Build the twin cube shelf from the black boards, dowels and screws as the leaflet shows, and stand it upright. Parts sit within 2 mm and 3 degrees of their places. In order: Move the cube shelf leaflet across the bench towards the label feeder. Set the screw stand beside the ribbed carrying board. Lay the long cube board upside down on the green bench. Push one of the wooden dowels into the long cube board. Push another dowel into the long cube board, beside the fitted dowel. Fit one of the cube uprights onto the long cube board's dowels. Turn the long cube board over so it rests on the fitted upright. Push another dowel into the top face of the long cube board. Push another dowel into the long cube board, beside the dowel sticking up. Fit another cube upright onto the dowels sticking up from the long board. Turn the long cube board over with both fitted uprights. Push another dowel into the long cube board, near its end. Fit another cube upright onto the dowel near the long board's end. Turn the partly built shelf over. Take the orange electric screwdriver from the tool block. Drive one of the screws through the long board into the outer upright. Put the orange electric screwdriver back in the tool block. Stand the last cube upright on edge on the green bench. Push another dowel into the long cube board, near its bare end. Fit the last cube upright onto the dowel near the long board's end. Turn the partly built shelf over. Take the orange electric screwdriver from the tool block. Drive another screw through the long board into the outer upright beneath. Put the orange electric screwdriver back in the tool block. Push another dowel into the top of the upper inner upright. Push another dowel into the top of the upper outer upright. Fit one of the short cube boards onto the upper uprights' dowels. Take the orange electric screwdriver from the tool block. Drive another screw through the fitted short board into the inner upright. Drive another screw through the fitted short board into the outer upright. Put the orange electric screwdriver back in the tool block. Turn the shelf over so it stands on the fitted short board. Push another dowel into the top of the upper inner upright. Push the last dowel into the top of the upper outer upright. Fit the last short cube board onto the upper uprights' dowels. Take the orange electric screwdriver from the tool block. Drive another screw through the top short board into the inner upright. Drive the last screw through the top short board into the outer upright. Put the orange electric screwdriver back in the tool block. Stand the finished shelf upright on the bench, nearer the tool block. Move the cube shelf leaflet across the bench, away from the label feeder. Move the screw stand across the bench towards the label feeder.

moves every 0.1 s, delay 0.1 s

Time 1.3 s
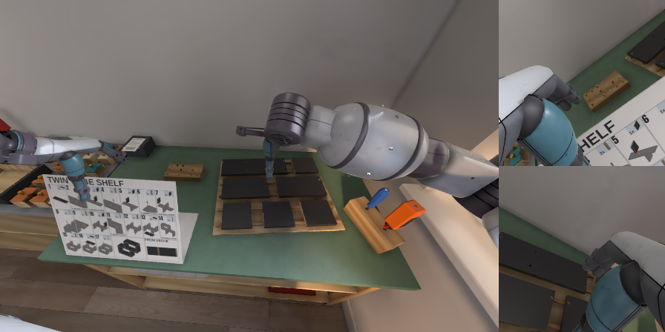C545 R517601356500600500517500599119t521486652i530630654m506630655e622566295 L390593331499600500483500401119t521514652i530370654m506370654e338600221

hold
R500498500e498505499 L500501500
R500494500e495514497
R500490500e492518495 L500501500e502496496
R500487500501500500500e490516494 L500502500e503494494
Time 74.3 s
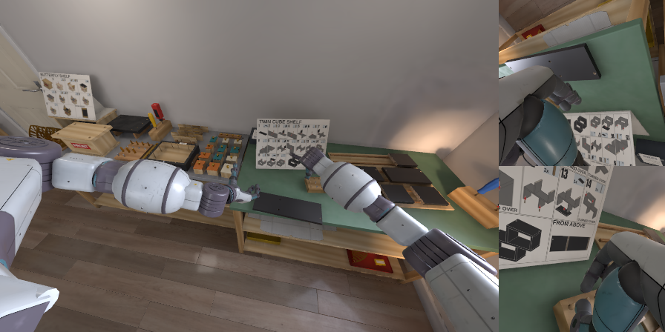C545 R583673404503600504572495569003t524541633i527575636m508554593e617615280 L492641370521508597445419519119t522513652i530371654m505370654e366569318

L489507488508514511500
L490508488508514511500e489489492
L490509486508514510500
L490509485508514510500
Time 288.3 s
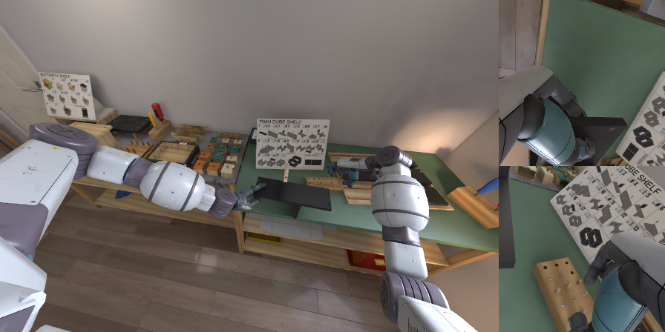C545 R610662386496600503438495578028t524524635i525589636m509554593e601639262 L513660370579500561500400500010t522462654i530431653m506431654e381568329

R507529507t500509499i501490500
R503522503501499499500i501495500
R501514501t501505500i501494500
R500507500t500507500
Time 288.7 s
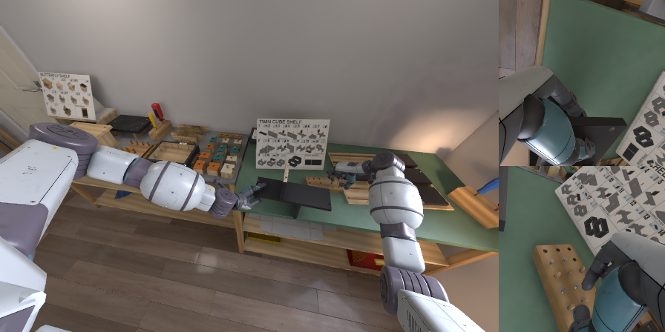C545 R613672389496600504435494576013t524534633i526579636m509554593e602637265 L513660370579500561500400500010t522462654i530431653m506431654e381568329

Rt500499500i500498499
Rt500500499i500496498m500500499
Rt500499500i500499500m500500501
Rt500504500
Rt500504500i500501501m500500501
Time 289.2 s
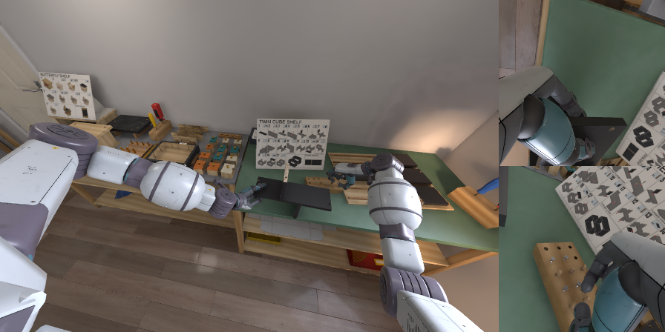C545 R613673389497600504435494576008t524536633i527574635m509554593e601637265 L513660370579500561500400500010t522462654i530431653m506431654e381569329

Rt500502499i500499499
R500499500t501504498i501496498m500500497
R501498500t500502500i500501500m500500499
R501498500
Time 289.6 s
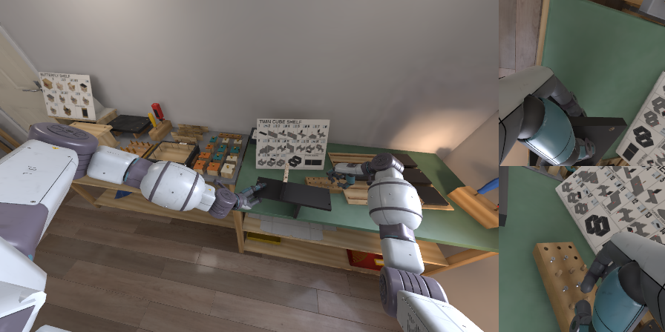C545 R613673389497600504435495576004t524540633i527574635m509554593e601637265 L513660370579500561500400500010t522462654i530431653m506431654e381569329

Rm500500501
Rm500500501
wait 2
R499502500
R499506500
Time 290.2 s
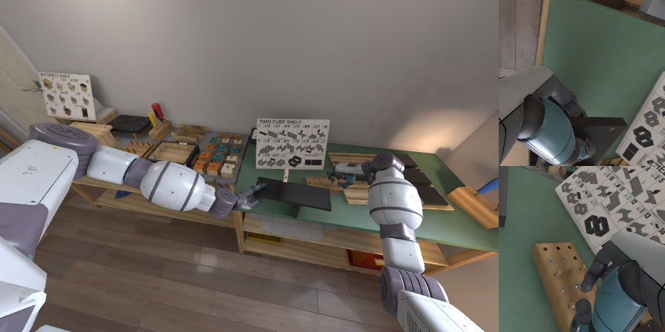C545 R613673389497600504435494576004t524541633i527575635m509554593e602637265 L513660370579500561500400500010t522462654i530431653m506431654e381569329

R499511500500499500500
R500514500
R500514500
R500514499
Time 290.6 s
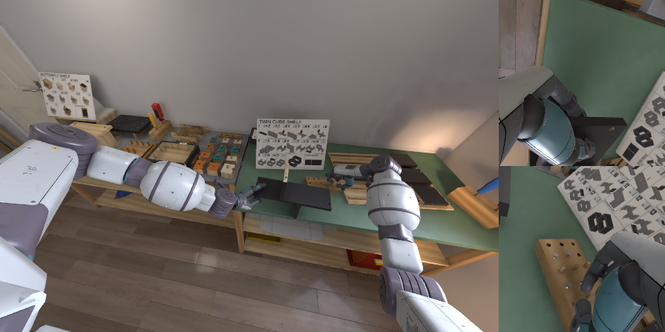C545 R613678389497600504434495575004t524541633i527575635m509554593e601638265 L513660370579500561500400500010t522462654i530431653m506431654e381569329

R500511500
R500508500
R500504500
hold
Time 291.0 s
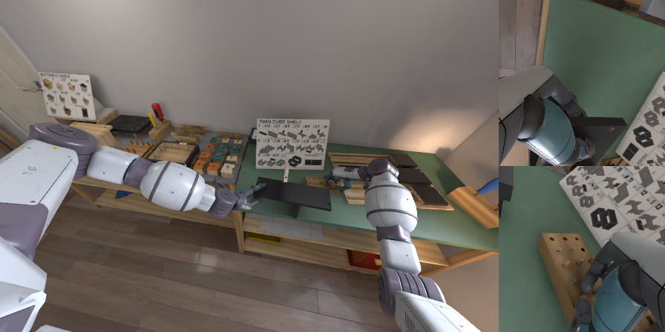C545 R613681390496600505434494575004t524541633i527575635m509554593e600638265 L513660370579500561500400500010t522462654i530431653m506431654e381569329

hold
hold
hold
hold
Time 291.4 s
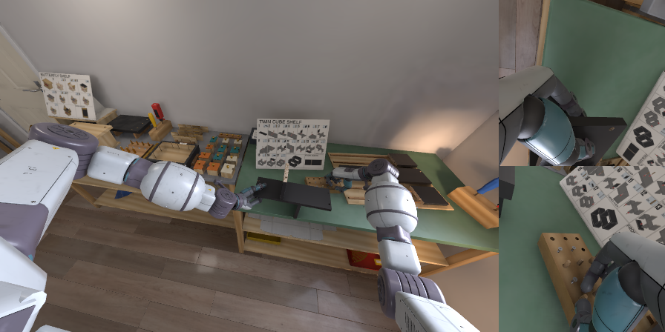C545 R613681389496600505434494575003t524541633i527575635m509554593e600638265 L513660370579500561500400500010t522462654i530431653m506431654e381569329

Rt500503500i500498500
Rt500505500i500496500
hold
Rt500504500i501496500
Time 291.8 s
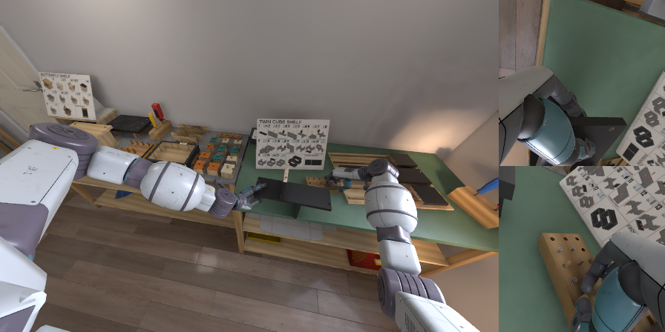C545 R613681389496600505434494575000t524545633i527572635m509554593e600638265 L513660370579500561500400500010t522462654i530431653m506431654e381569329

Rt500503500i501496500
Rt500498500i500499501
Rt500500499i500499500m500500499
Rt500503498i500498498m500500496
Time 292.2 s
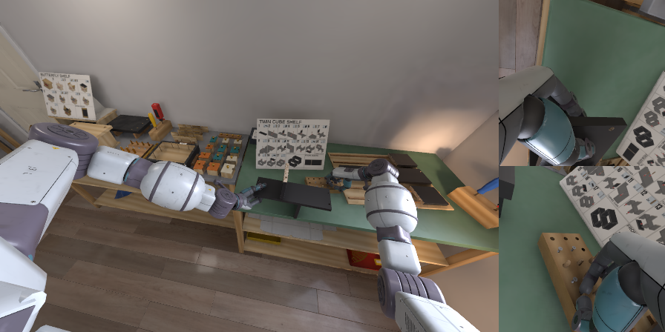C545 R613681389496600505434494575000t524545633i527570636m509554593e600638264 L513660370579500561500400500010t522462654i530431653m506431654e381569329

R500501501500500500500t501506497i501496497 Lt501486496i500508497
Rt500504498i500498498m500500496
Rt501502499i500499500m500500496
Rm500500496
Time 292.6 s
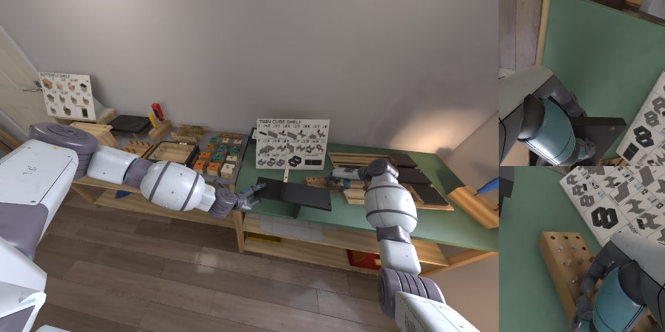C545 R613681389496600505434494575000t524546632i527570634m509554588e600638264 L513660370579500561500400500010t522462654i530431653m506431654e381569329

Rm500500496
Rm500500497
hold
hold
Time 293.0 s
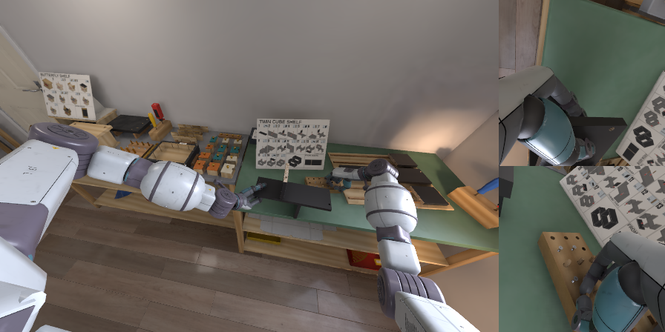C545 R613681389496600505434494575000t525546632i527570635m509554584e600638265 L513660370579500561500400500010t522462654i530431653m506431654e381569329

R500499500
R500497500
R500494500
R500491500
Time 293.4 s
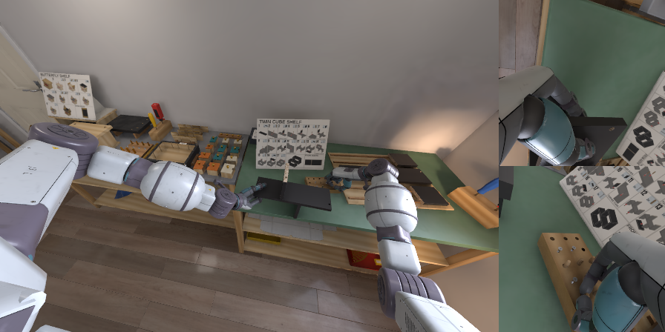C545 R612681389496600505434494575000t525546632i527570635m509554583e600638264 L513660370579500561500400500010t522462654i530431653m506431654e381569329

R500488500
R500484499
R498479497
R496474493500501500500
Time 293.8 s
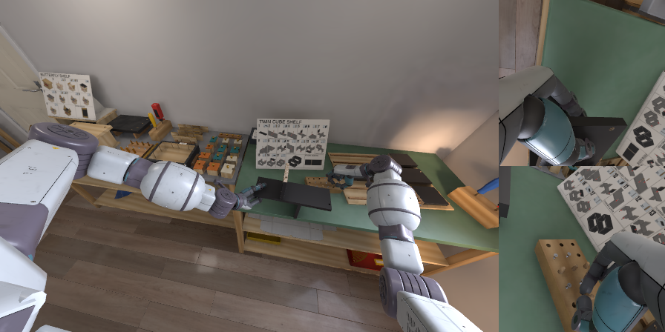C545 R612675389497600505434494575000t525546632i527570635m509554583e601638265 L513660370579500561500400500010t522462654i530431653m506431654e381569329

R491468487500502501500e498506490
R486465480500503501500i500498499m500501499
R481464473500503501500t500503499i501497498m500501498
R478465468500504500500t500504499i501496498m500501497
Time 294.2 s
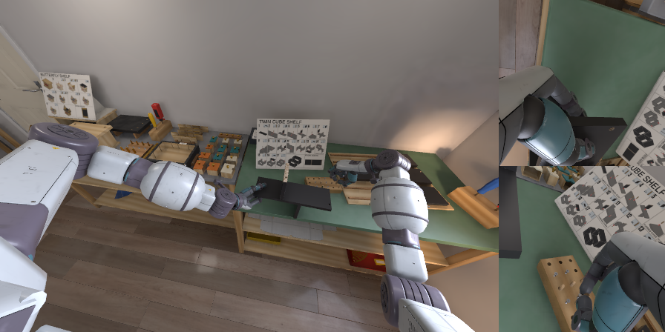C545 R608662383496600506437493577000t525546632i527570635m509555583e601640260 L513660370579500561500400500010t522462654i530431653m506431654e381569329

R476467465500504501500m500500497
R475470465500504501500t501505498i501496498
R475474463500505501500e490515475
R473478462500505501500t501505498i501495498e487515474
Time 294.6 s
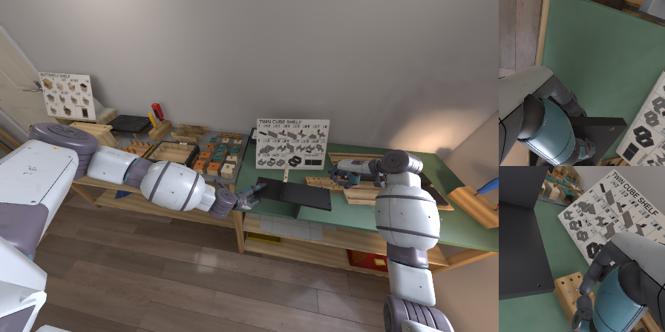C545 R598648369497600507442492581000t524547633i528570634m509555580e600645250 L513660370579500561500400500010t522462654i530431653m506431654e381569329

R472484460500505502500i500495498m500501499e486515472
R474488461500504501500e487514471
R477498466500504501500
R481505474499503501500
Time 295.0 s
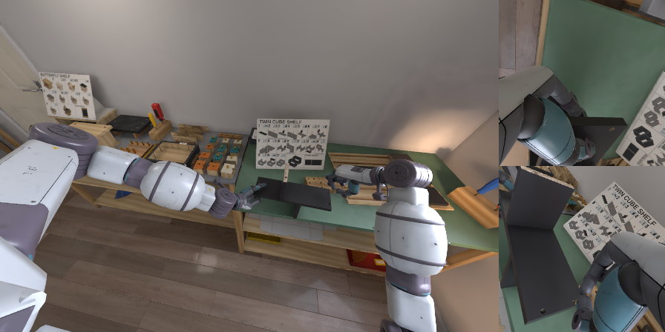C545 R586642352496600509448490585000t524547633i527569635m509556579e593653235 L513660369579500561500400500010t522462654i530431653m506431654e381569329

R488511484499502501500
R495513492
R498510497i501496498
R500505499t500503499i500498499
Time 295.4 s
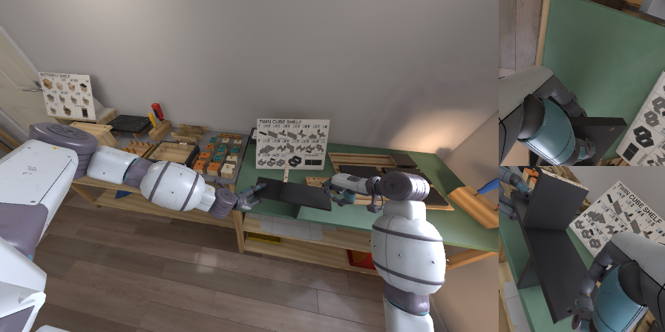C545 R583646347496600508450491586000t524547633i527570635m509556579e590655228 L513660369579500561500400500010t522462654i530431653m506431654e381568329

Rt500502499m500499502
Rm500499503
hold
Rm500500502
